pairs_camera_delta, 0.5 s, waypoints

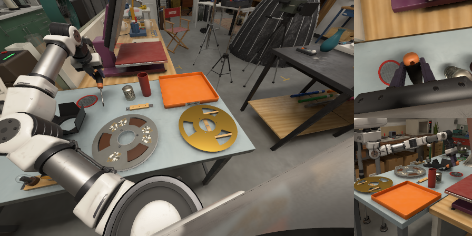R -414 -221 622, -12 30 94, 95 -23 20, 33. Base. Camera 452, 0 -65 -76

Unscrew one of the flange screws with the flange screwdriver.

position x=-8 y=-44 z=-61 rotation rx=+29.0 ry=-16.3 rz=-0.2 grip=-4 | base forward=+0 left=+0 turn_left=+0.0
